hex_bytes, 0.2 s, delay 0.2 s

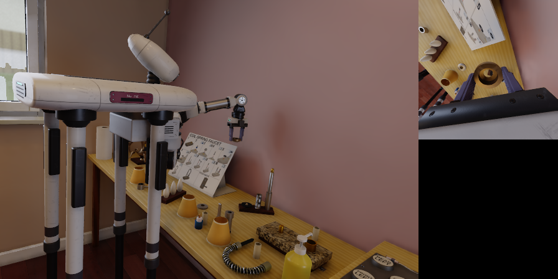R 180 280 1556, 0 100 0, 89 0 46, 57. Base. Camera 637, 2 19 98, 100 -9 0

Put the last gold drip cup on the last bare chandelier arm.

8008008008008008007FC8659F0944
